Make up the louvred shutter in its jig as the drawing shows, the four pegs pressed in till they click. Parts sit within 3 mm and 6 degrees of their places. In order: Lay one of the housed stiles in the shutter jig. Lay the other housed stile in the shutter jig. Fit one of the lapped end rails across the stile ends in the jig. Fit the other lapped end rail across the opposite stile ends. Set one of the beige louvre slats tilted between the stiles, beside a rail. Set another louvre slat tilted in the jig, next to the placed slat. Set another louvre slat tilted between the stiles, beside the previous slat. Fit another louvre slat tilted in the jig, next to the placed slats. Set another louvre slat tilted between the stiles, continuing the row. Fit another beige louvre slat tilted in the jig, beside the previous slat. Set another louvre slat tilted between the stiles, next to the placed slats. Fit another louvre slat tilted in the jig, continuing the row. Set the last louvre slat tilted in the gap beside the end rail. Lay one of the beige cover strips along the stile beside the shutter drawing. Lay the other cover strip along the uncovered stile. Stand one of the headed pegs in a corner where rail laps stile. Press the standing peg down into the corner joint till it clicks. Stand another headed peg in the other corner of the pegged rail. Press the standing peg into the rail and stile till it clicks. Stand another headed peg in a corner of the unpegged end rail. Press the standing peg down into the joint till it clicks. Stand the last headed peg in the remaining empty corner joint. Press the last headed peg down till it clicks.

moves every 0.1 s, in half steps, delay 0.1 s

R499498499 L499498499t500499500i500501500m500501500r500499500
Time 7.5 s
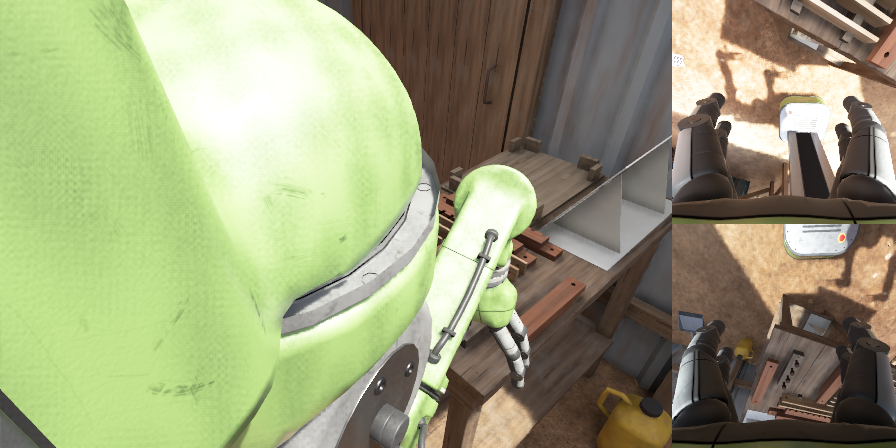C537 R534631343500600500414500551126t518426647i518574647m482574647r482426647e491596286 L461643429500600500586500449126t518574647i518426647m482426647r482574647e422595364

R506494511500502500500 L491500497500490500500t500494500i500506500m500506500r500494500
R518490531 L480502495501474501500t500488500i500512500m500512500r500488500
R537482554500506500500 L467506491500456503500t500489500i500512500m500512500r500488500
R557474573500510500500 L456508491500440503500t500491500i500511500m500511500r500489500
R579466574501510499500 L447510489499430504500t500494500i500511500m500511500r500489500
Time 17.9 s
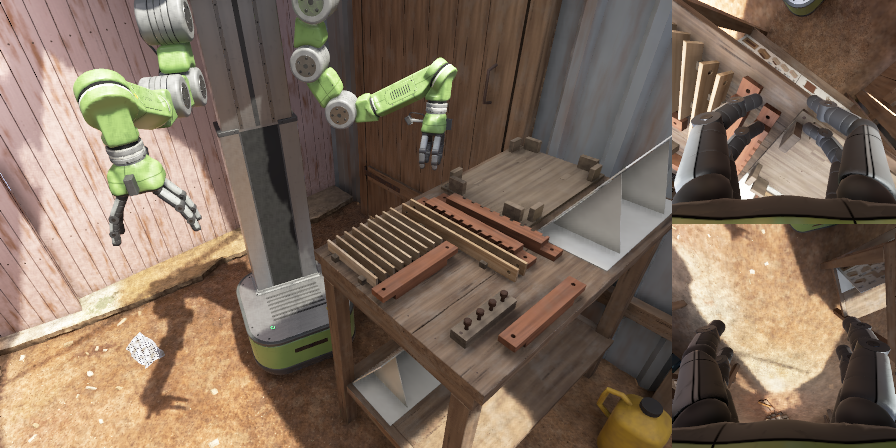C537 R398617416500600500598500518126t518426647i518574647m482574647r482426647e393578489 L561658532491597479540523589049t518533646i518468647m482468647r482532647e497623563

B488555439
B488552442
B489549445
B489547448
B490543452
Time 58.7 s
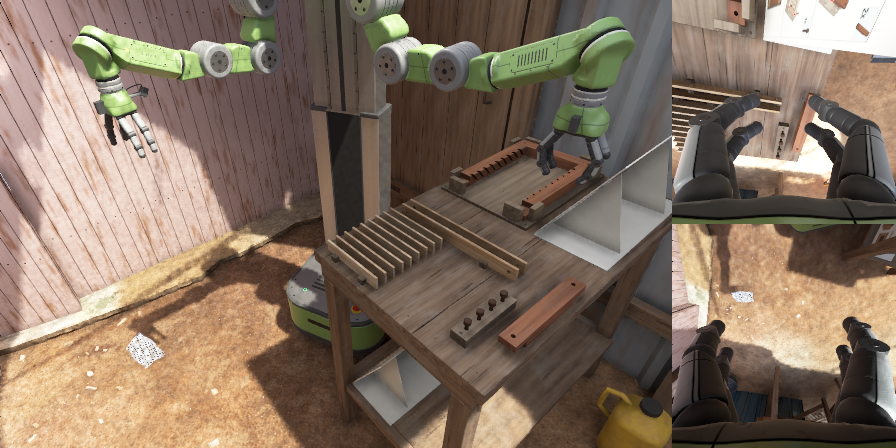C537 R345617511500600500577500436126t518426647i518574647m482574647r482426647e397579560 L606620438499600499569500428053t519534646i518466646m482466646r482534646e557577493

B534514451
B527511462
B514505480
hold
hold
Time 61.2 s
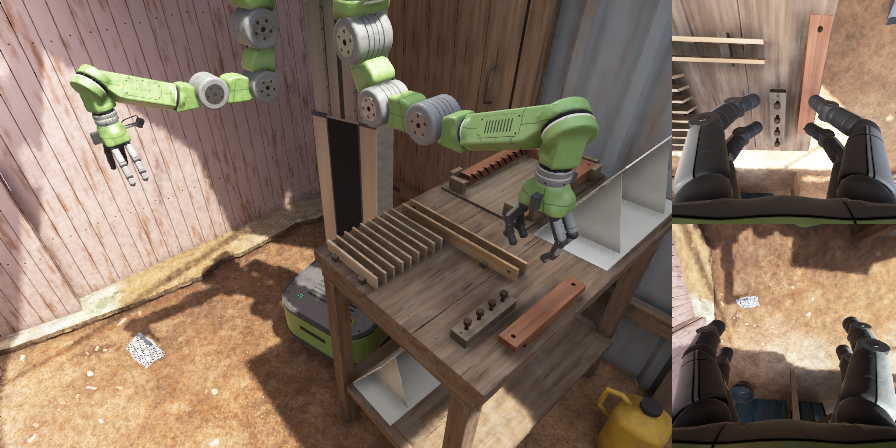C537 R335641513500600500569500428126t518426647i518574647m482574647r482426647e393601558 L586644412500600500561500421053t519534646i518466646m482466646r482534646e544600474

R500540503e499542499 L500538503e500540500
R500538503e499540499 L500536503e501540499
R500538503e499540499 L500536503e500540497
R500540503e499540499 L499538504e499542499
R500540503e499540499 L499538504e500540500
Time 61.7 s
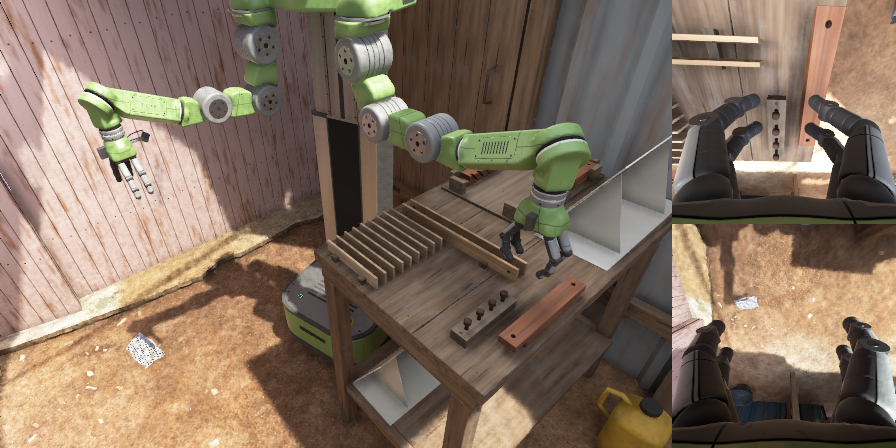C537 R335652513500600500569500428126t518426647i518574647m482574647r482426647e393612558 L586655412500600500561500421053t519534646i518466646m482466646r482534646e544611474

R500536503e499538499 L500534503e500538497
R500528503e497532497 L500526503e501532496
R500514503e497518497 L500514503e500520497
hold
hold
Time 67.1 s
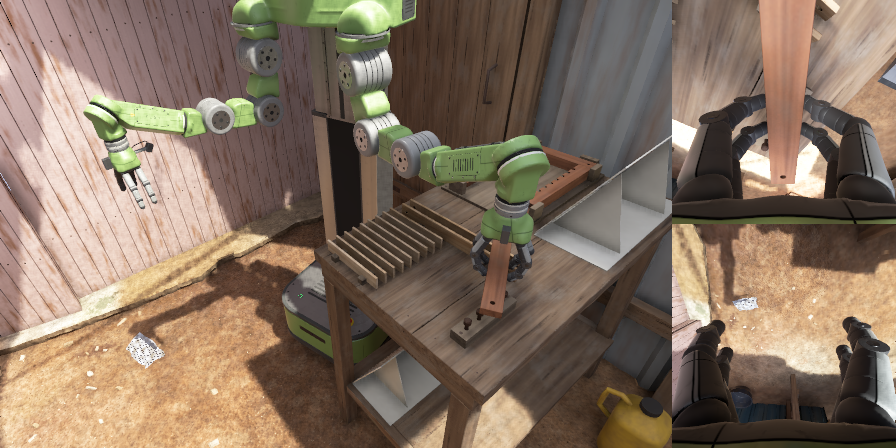C537 R335658513500600500569500428126t518426647i518574647m482574647r482426647e393619558 L570656412501600502592500461033t519525646i518476646m482476646r482525646e536619475

hold
hold
R500490503e499490499 L500486503e500488497
R500474503e499474499 L500470503e500472497
R500460503e499462499 L500458503e500460497
R500460503e499460499 L499458504e499460499
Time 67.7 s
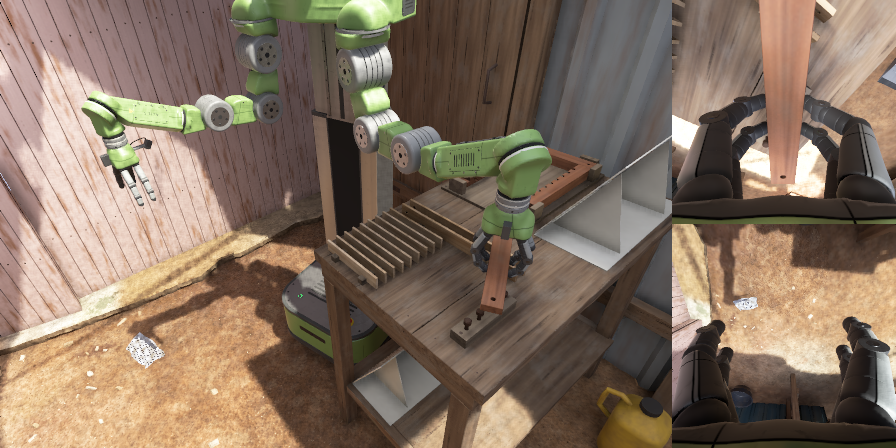C537 R335653513500600500569500428126t518426647i518574647m482574647r482426647e393614558 L570651412501600502592500461033t519525646i518476646m482476646r482525646e536614475

R500468503e499468499 L499466504e499470499
hold
hold
hold
hold
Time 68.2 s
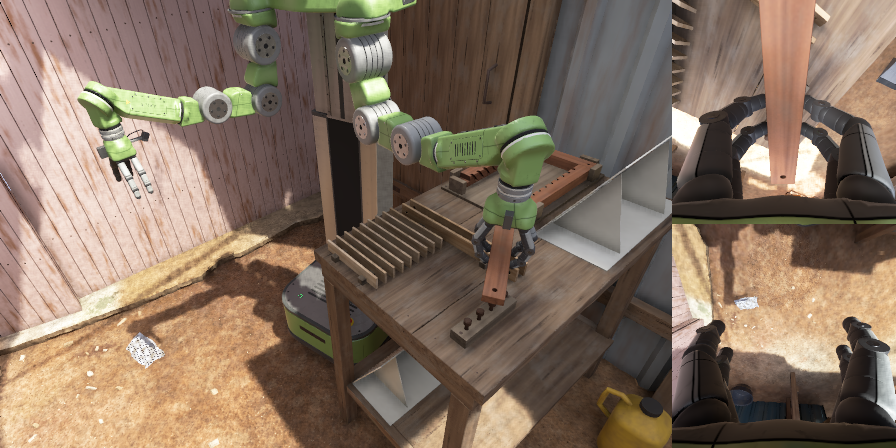C537 R335649513500600500569500428126t518426647i518574647m482574647r482426647e393610558 L570648412501600503592500461033t519525646i518476646m482476646r482525646e536611475

L500494503
B500500501
B497497508
B492493521
R500498506 B486487535
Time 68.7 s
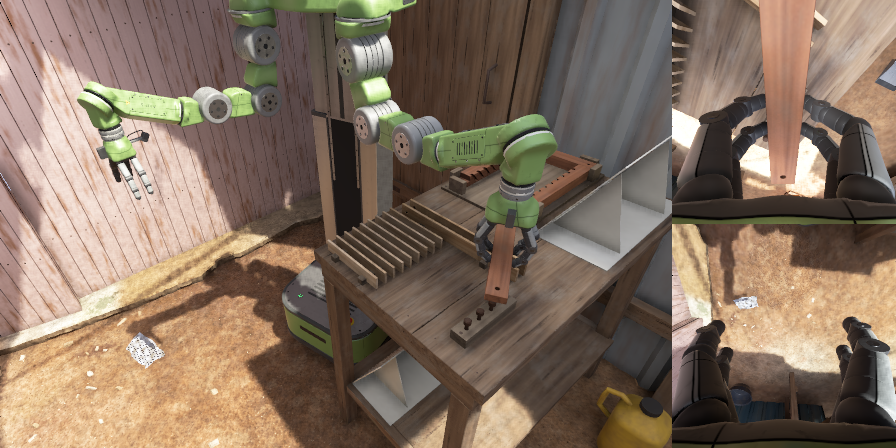C537 R336649510500600501571500430126t518426647i518574647m482574647r482426647e393610558 L574648415501600503593500463033t519525646i518476646m482476646r482525646e538610478

B481482548
B477477560
B474475568
B473473573
B473472573
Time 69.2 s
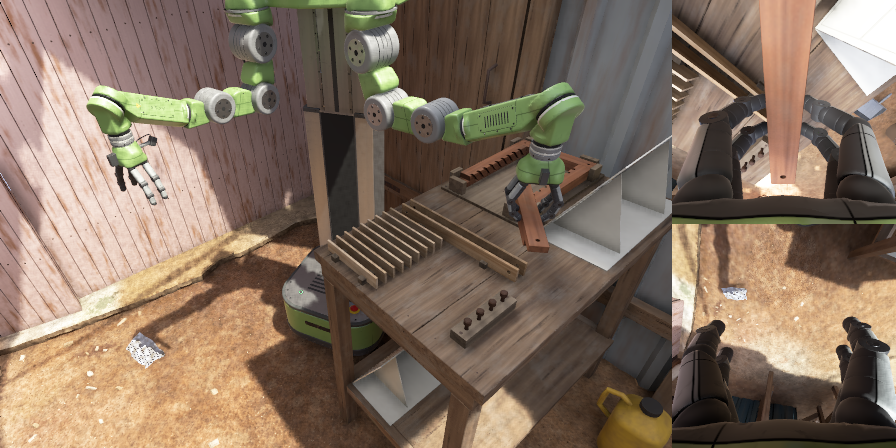C537 R351649498500600500585500447126t518426647i518574647m482574647r482426647e396610555 L604647458500600502599500485033t519525646i518476646m482476646r482525646e555610510

B473472572
B475475566
B478479558
B483483546
B488488532
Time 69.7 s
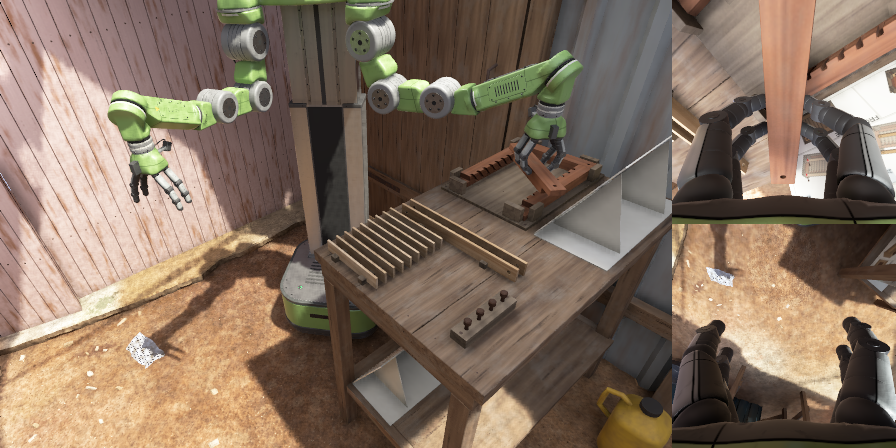C537 R368649487500600500595500468126t518426647i518574647m482574647r482426647e398610553 L623647506500600502600500508033t519525646i518476646m482476646r482525646e564610545

B493494518
hold
hold
hold
hold
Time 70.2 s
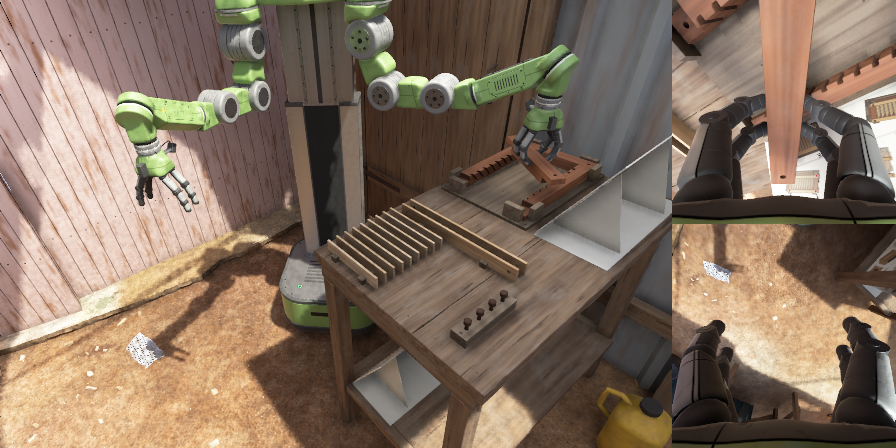C537 R371649485500600500596500471126t518426647i518574647m482574647r482426647e399610553 L625648512499600503599500511033t519525646i518476646m482476646r482525646e564610550

hold
hold
hold
Li499541479r499459479
hold
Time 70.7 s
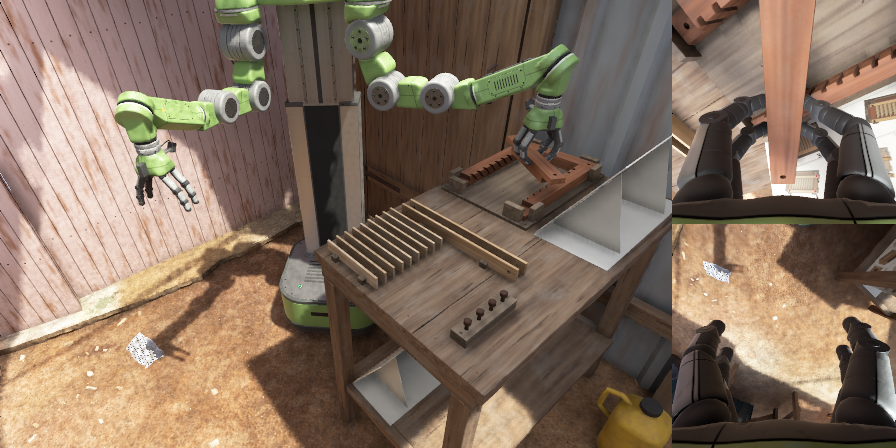C537 R370649486500600500596500471126t518426647i518574647m482574647r482426647e399610553 L625647513500600503599500511033t519525646i518476646m482476646r482525646e564610550

hold
L477500503500488500500
L452506504500474500500
L427514505503458500500
L410518503504448501500
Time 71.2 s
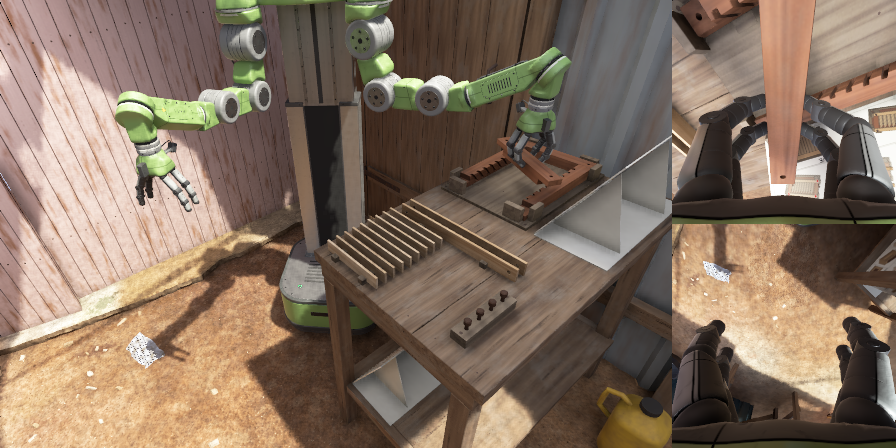C537 R371649486500600500596500471126t518426647i518574647m482574647r482426647e399610553 L617649513499600503596500529033t519525646i518476646m482476646r482525646e557613553

Re500502497 L405524504503446503500e431508523
L414528504503452503500
L443534502504468504500
L473536499504484504500
L491524497
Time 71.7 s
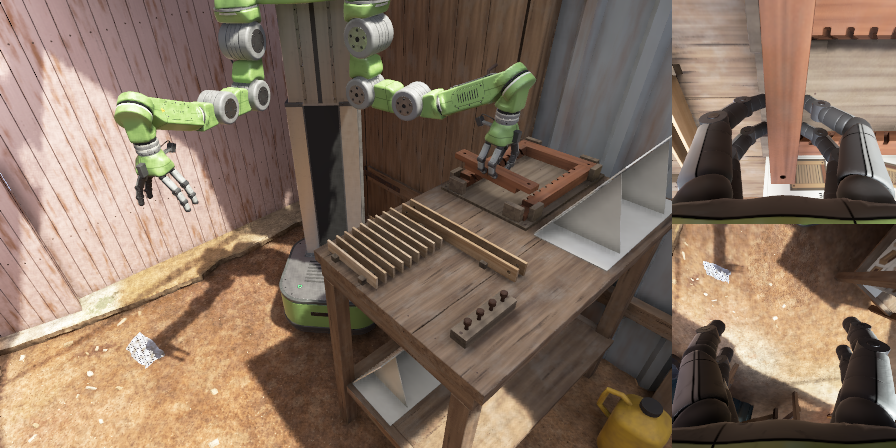C537 R370649486500600500596500471126t518426647i518574647m482574647r482426647e399610553 L599658513497600505580499560033t519525646i518476646m482476646r482525646e545619557

L497508500
hold
hold
hold
hold
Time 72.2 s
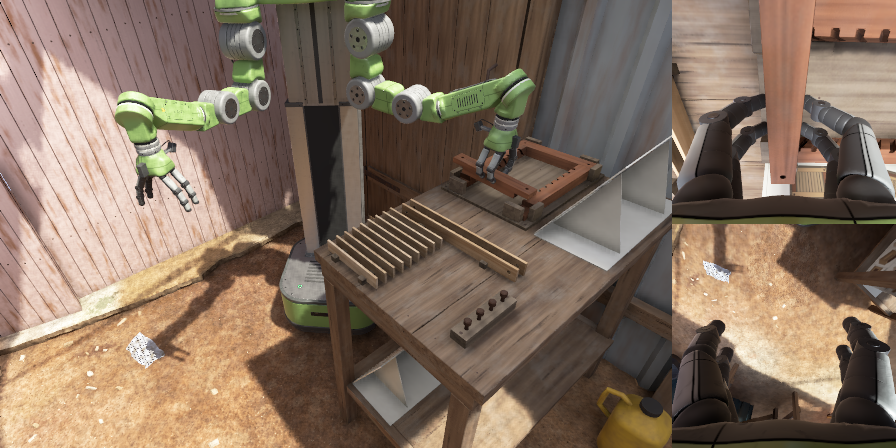C537 R370649486500600500596500471126t518426647i518574647m482574647r482426647e399610553 L599659513496600506580500560033t519525646i518476646m482476646r482525646e545619557

hold
L499516501501500501500
L499532501e500516500
L494530500501502501500e497512500
L491518497e494506500
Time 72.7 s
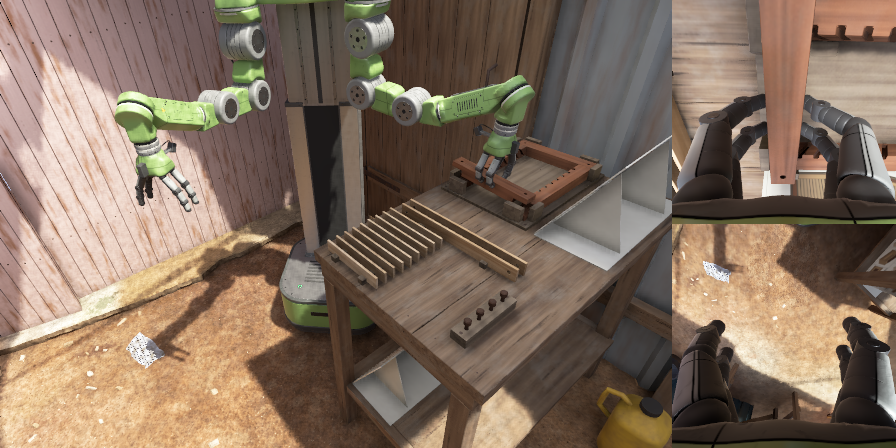C537 R370649486500600500596500471126t518426647i518574647m482574647r482426647e399610553 L598664512495600507580500560033t519525646i518476646m482476646r482525646e545622557

L493514499e494506503
L497514500e497506503
L503508497e503502497
L507502493497500500500e504498496
L504504496491500495500e492510509
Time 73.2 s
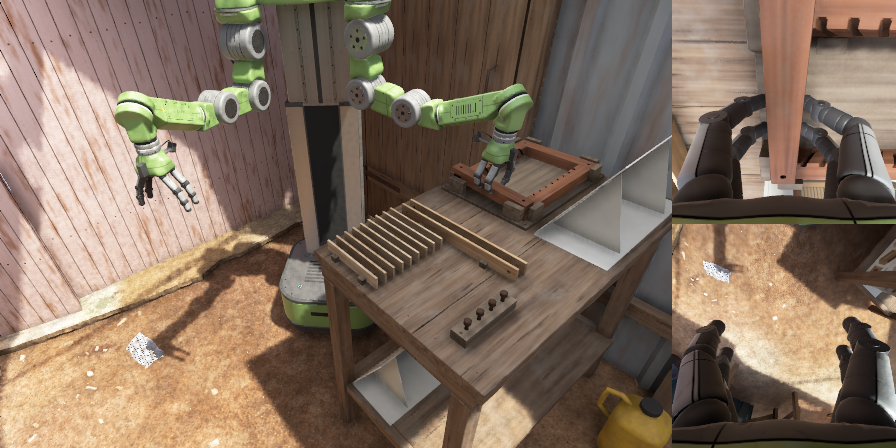C537 R370649486500600500596500471126t518426647i518574647m482574647r482426647e399610553 L599668511495600506580500560033t519525646i518476646m482476646r482525646e545622556

L497510503487500490500
L495512509490500493500
L496514507
L497518506
L497516506
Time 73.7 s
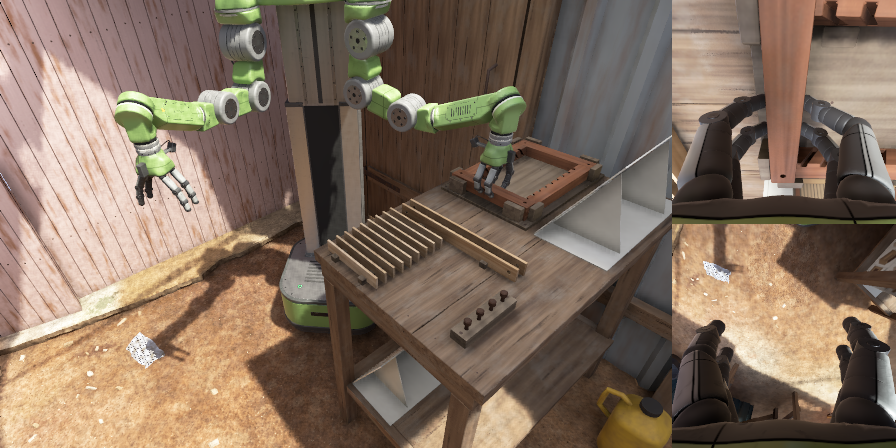C537 R370649486500600500596500471126t518426647i518574647m482574647r482426647e399611553 L599672511499600500580500560033t519525646i518476646m482476646r482525646e542628559

hold
hold
hold
Lt500485495i500522492m500522493r500477492
Lt500501500i500501500m500501500r500499500
Li500499500m500499500r500501500
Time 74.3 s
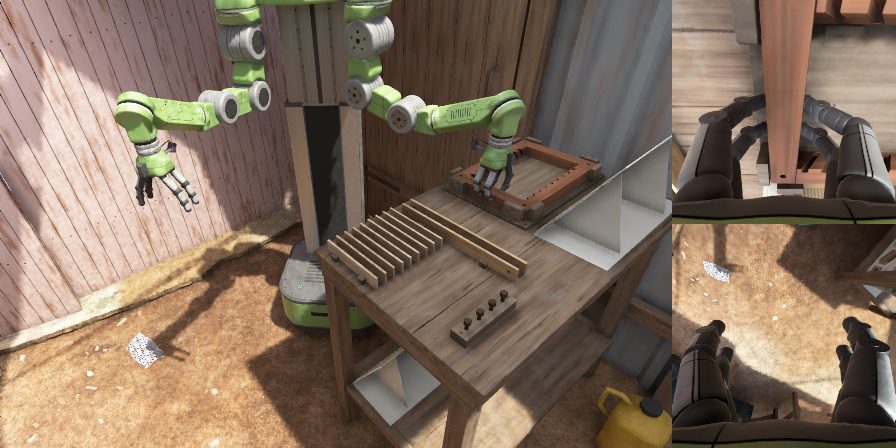C537 R370649486500600500596500471126t518426647i518574647m482574647r482426647e399611553 L599673511499600500580501560034t519525646i518475646m482475646r482525646e542628560

Lt500501500i500499500m500499500r500501500
Lt500501500i500499500m500499500r500501500
L497494503t500502500i500498500m500498500r500502500
L499472501t500506500i500494500m500494500r500506500
L499448501i500494500m500494500r500505500
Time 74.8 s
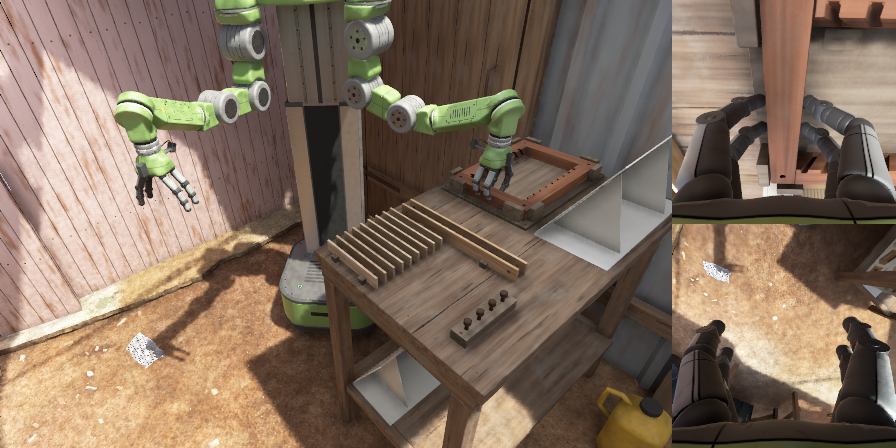C537 R370649486500600500596500471126t518426647i518574647m482574647r482426647e399611553 L598672512499600500580501560041t518529646i518472647m482472647r482529646e541627560

L500442503i500496500
L500450503
L499470501
L499488501t500500501
hold
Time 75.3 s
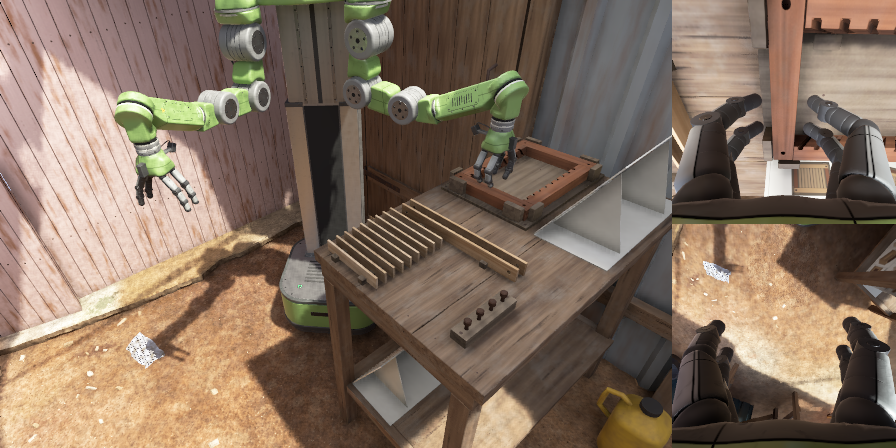C537 R370649486500600500596500471126t518426647i518574647m482574647r482426647e399611553 L598661512499600500580500560050t518533646i518467647m482467647r482533646e542621559

hold
hold
L477498489501500499500t500497500i500503500m500503500r500497500
L451498476501500496500t500491500i500508500m500508500r500492500
L424496458503500494500t500487500i500512500m500512500r500488500
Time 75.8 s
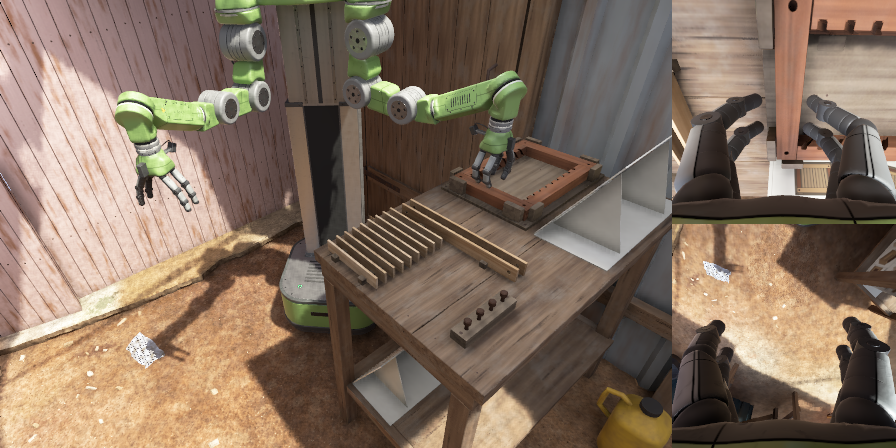C537 R370649486500600500596500471126t518426647i518574647m482574647r482426647e399611553 L594661509501600501580499560044t518530647i518470647m482469647r482530646e540622559

L404496448504500496500t500487500i500512500m500512500r500488500
L392498440504500496500t500494500i500507500m500510500r500490500e457496487
L389498440504500496500t500496500i500505500m500505500r500495500
L389498440504500496500t500497499i500503499m500503499r500497499
L389498440503500494500t500491497i500510497m500509497r500491497
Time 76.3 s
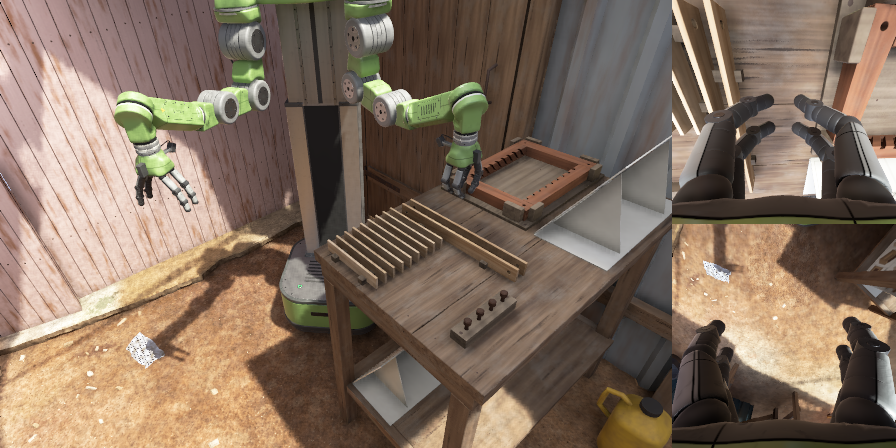C537 R370649486500600500596500471126t518426647i518574647m482574647r482426647e399610553 L566660493506600505580492560020t518517647i518482647m482482647r482518646e529621555

L388496438503500494500t500498499i500502499m500502499r500498499
Re499502499 L388498438504500496500t500496499i500506498m500507498r500494498e468482461
L389498437504500496500t500504502i500497502m500497502r500503502
L391496438503500494500
L389498440501500496500
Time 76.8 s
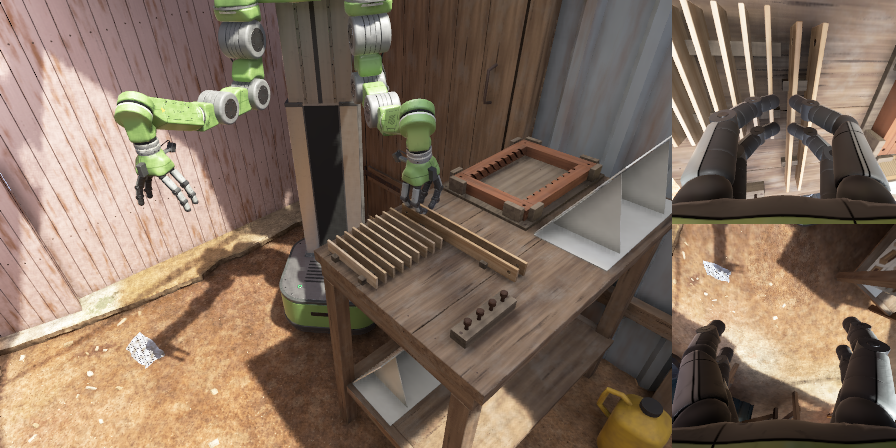C537 R370649486500600500596500471126t518426647i518574647m482574647r482426647e399611553 L537660476513599510579484559014t518515647i518485646m482486646r482514646e520618544

L389496440503500497500
L389496437504500496500m500499500
L391496438503500494500
L391496438501500496500
L392498440501500496500
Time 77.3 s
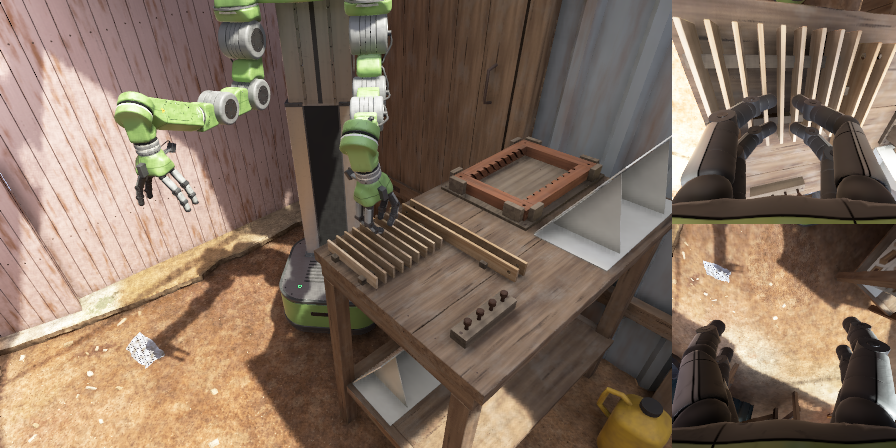C537 R370649486500600500596500471126t518426647i518574647m482574647r482426647e399611553 L507659458519597514578477559016t518516647i518484647m482484647r482516647e506613525

L404512445
L421526456501500499500
L455538474
L487538490
L503526500
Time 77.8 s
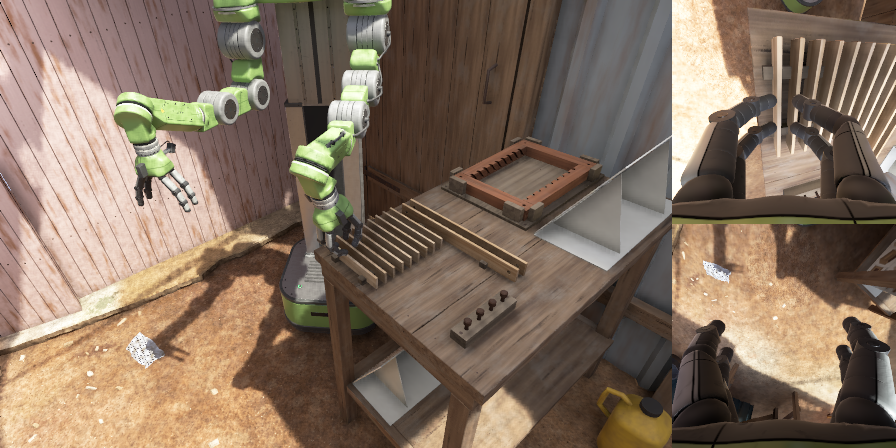C537 R370649485500600500596500471126t518426647i518574647m482574647r482426647e399611553 L490667448522596517577473558016t518516647i518484647m482484647r482516647e496611513

hold
hold
hold
hold
hold
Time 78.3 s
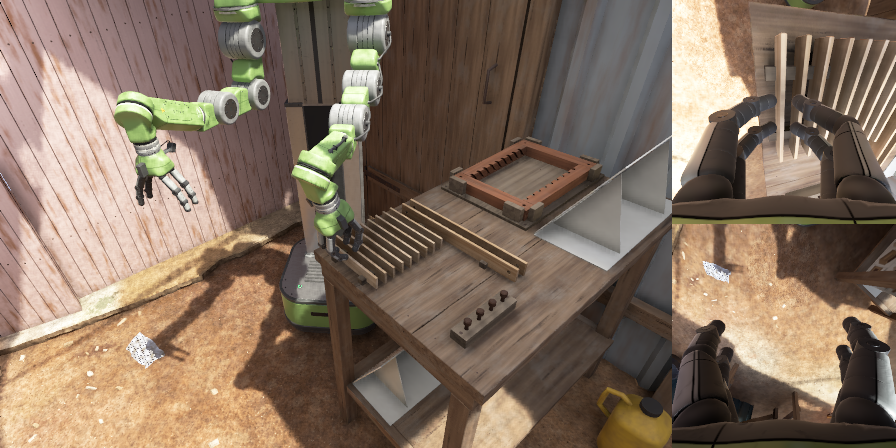C537 R370649486500600500596500471126t518426647i518574647m482574647r482426647e399611553 L490668448521597516577474558016t518516647i518484647m482484647r482516647e497613513

hold
L506498505
hold
hold
hold
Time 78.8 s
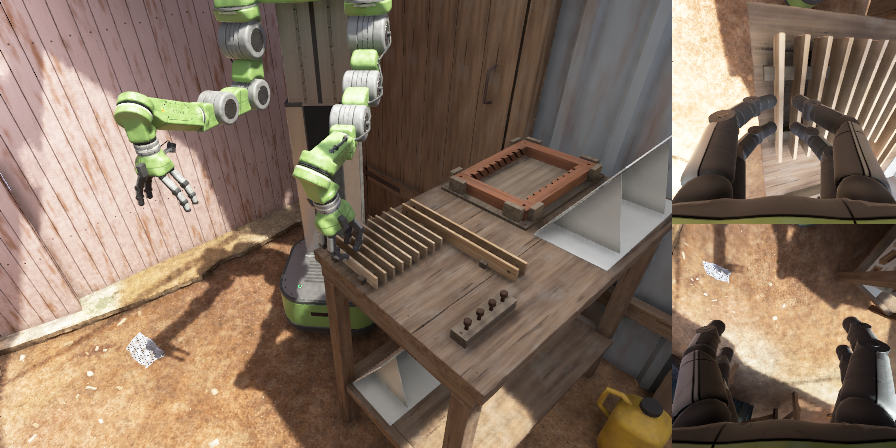C537 R370649486500600500596500471126t518426647i518574647m482574647r482426647e399611553 L490668449520597516577474558016t518516647i518484647m482484647r482516647e497613514

L504502501499502499500
L507508501
L506524503
L504532501500500500500
L503524503
hold
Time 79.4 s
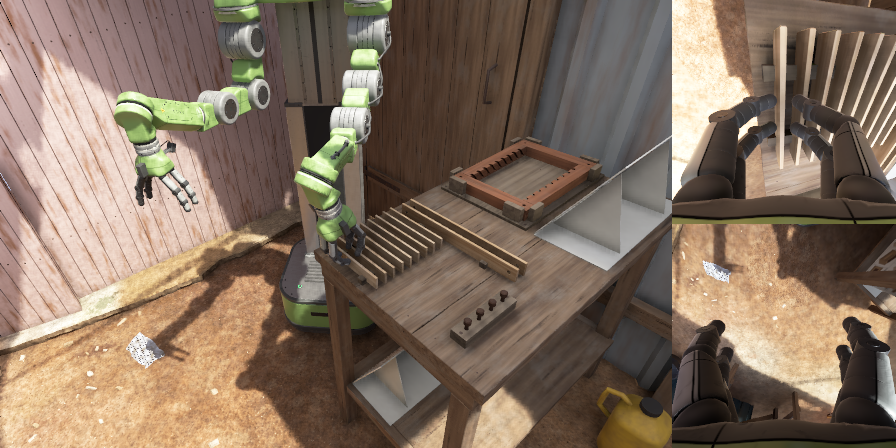C537 R370649486500600500596500471126t518426647i518574647m482574647r482426647e399611553 L491673448521596515577474558016t518516647i518484647m482484647r482516647e497616514

hold
hold
hold
L503500503t500496500i500503500m500503500r500497500
Lt500494500i500506500m500505500r500495500
